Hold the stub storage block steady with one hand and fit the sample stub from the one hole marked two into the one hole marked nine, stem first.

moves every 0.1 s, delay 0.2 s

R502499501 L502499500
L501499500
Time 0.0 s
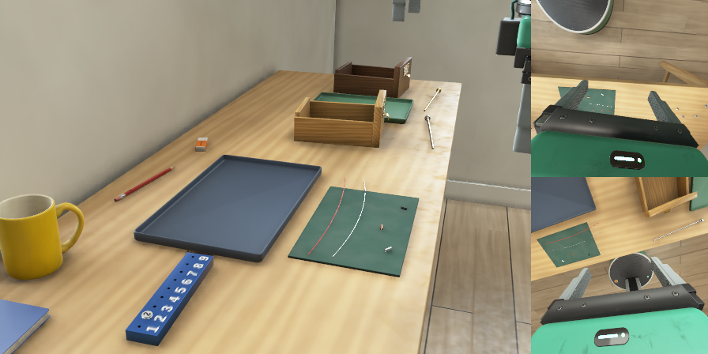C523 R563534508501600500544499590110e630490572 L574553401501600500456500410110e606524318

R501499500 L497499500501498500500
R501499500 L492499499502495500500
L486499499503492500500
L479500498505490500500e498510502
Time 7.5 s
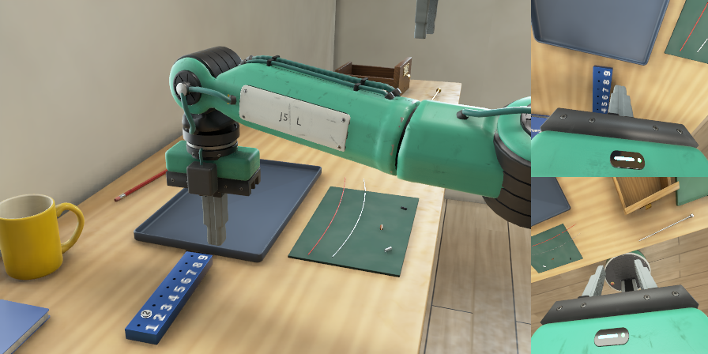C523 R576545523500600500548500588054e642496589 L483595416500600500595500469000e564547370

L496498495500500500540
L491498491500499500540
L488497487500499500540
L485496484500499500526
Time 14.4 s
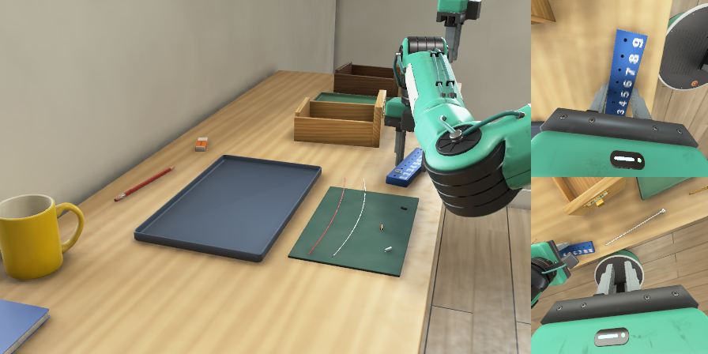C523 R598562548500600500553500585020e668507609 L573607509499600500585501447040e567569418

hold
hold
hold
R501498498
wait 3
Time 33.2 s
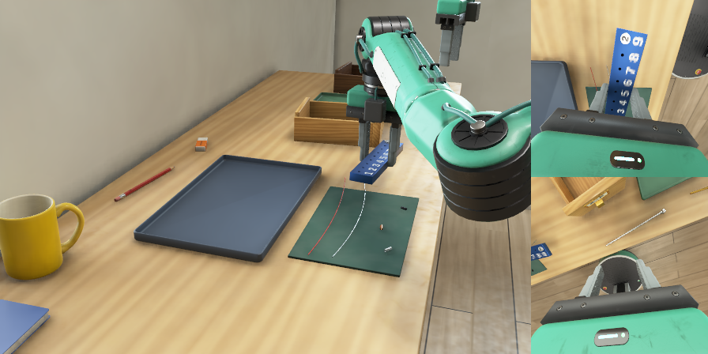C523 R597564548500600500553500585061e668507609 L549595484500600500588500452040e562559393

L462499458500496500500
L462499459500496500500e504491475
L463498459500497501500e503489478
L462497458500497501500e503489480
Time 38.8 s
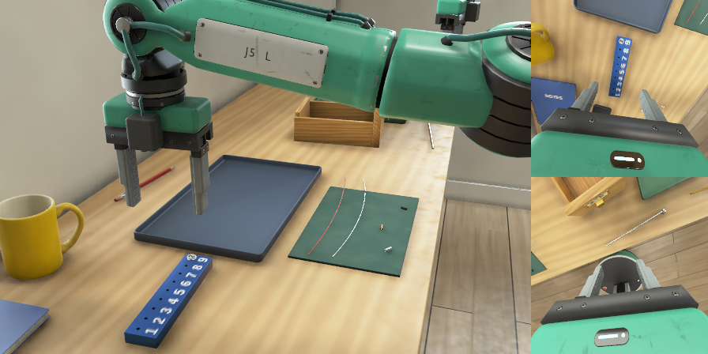C523 R597563548500600500553500585061e668507609 L470575401500600500596500472076e559532375

done
